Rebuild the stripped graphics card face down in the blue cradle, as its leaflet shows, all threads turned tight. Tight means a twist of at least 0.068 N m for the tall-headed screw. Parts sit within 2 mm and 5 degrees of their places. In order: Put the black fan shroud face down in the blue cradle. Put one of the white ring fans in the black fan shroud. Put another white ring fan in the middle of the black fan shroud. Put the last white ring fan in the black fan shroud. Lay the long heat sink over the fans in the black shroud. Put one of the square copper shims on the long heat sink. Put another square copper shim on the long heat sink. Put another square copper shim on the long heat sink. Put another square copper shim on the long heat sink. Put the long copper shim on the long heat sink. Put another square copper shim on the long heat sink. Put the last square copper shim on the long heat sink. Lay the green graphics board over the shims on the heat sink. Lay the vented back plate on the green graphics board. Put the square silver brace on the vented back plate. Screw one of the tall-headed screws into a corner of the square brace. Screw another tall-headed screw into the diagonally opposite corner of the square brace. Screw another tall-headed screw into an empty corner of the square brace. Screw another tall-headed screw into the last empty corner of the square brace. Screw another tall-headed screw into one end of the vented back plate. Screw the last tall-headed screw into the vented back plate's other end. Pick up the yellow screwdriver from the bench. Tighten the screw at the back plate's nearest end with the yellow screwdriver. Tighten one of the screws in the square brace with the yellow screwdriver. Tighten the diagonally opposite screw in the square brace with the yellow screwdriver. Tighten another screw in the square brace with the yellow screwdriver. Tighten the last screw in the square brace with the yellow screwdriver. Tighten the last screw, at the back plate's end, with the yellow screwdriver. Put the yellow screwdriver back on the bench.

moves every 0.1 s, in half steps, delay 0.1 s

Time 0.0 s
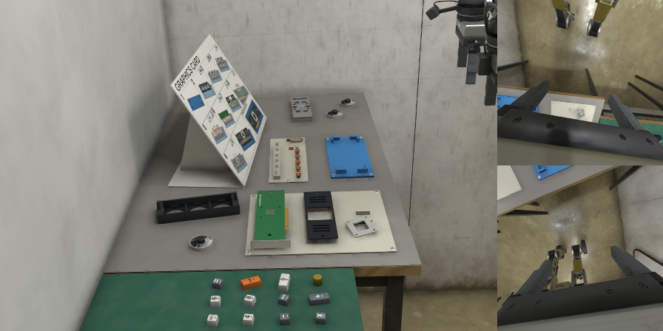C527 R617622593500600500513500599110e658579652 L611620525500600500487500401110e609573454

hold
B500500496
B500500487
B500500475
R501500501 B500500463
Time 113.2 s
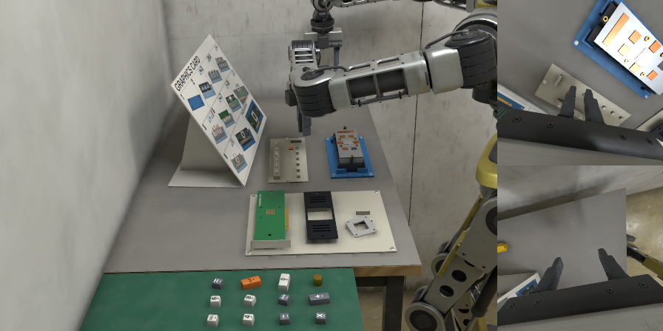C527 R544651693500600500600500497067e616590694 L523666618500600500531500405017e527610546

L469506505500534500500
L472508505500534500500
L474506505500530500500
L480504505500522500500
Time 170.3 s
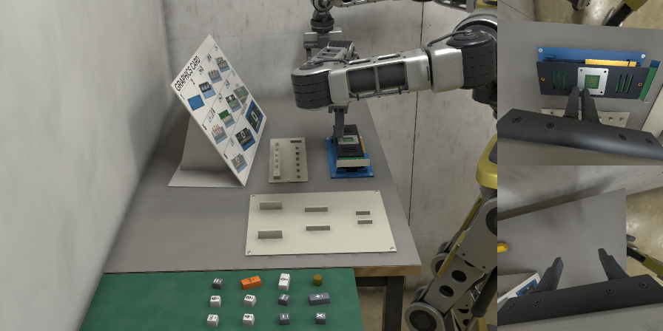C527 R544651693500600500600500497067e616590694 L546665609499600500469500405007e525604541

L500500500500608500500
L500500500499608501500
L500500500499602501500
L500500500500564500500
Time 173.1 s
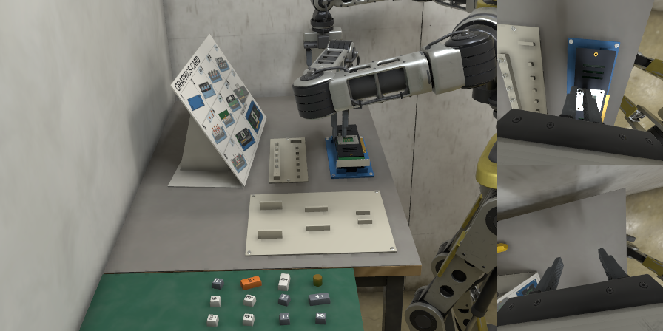C527 R544651693500600500600500497067e616590694 L546665609499600500600501492013e526609540

L500500500500390500500
L500500500501390499500
L500500500503392500500
L500502500500392500500
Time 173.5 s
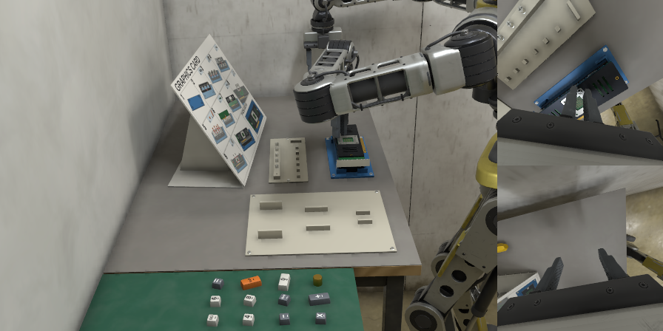C527 R544651693500600500600500497067e616590694 L546665609500600500580501559013e527612540

L500500500500390500500
L500500500500390500500
L500500500500392500500
L500500500500392500500
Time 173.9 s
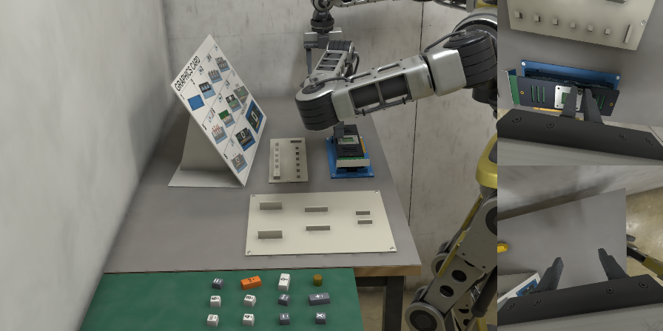C527 R544651693500600500600500497067e616590694 L546665609500600500501500600013e528615540

L500500500500390500500
L500500500500414500500
L500500500500460500500
L500500500500490500500
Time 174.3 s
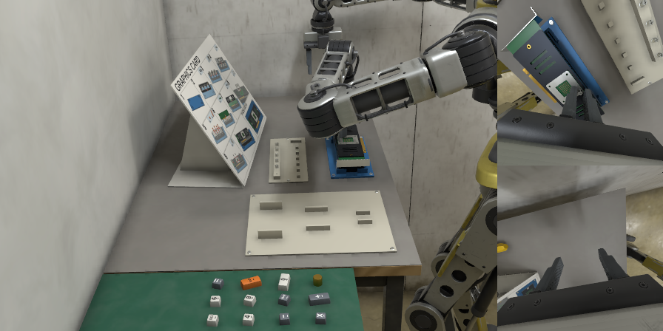C527 R544651693500600500600500497067e616590694 L546665609500600500436500577013e529619540

hold
hold
L500500500500546500487
L500500500500592500500e492478497
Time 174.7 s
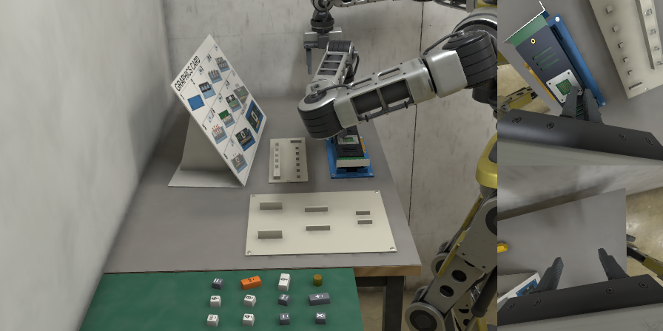C527 R544651693500600500600500497067e616590694 L546665609500600500429500570013e529619540

L500500500500608500500
L500500500500610500500
L500500500499610501500
L500500500499610501500
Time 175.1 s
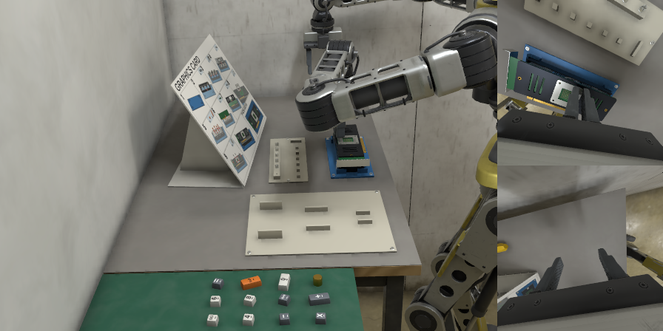C527 R544651693500600500600500497067e616590694 L546665609500600500496500600007e528615540

L500500500500610500500
L500500500500608500500
L500500500499608501500
L500500500499610501500
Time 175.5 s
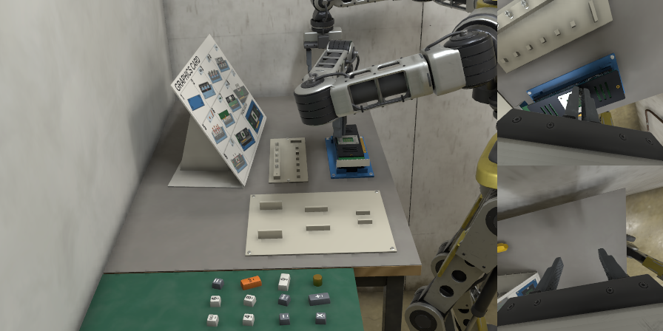C527 R544651693500600500600500497067e616590694 L546665609499600500570500571007e527612540

L500500500499610499500
L500500500499608499500
L500500500500608500500
L500500500500610500500
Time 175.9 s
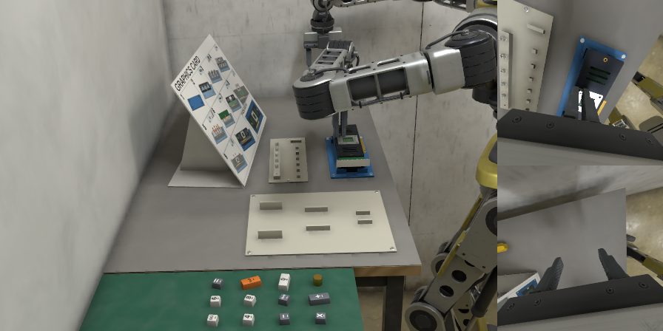C527 R544651693500600500600500497067e616590694 L546665609500600500600500507007e526609540

L500500500499610501500
L500500500499608501500
L500500500499608499500
L500500500499610499500
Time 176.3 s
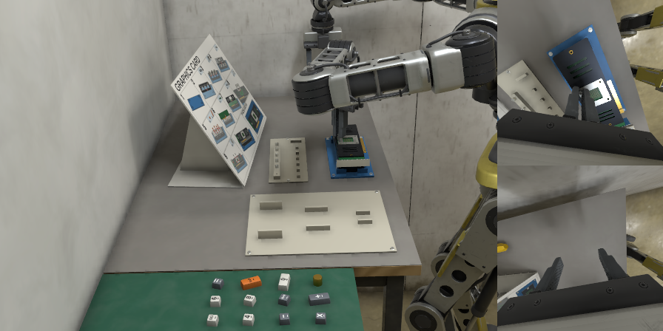C527 R544651693500600500600500497067e616590694 L546665609499600500566501424007e526607540

L500500500499610501500
L500500500499610501500
L500500500499610499500e498484504
L500500500499608499500
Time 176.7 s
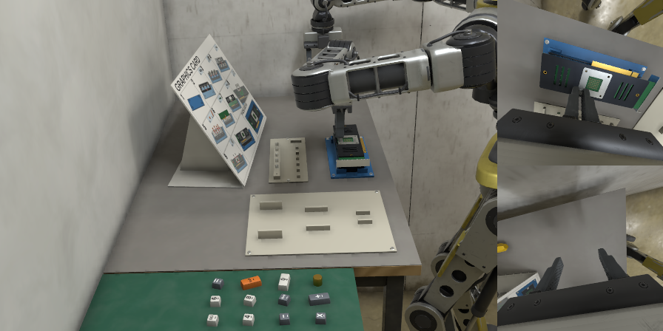C527 R544651693500600500600500497067e616590694 L546665609499600500499500400007e525604541

L500500500499608501500
L500500500499610501500
L500500500499610501500
L500500500500602500500
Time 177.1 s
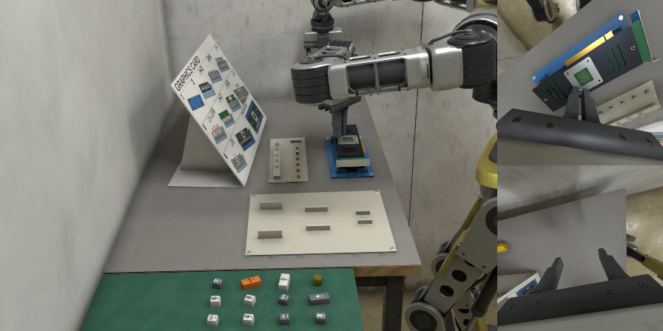C527 R544651693500600500600500497067e616590694 L546665609499600500419500441007e525602541

L500500500500564500500
hold
hold
hold
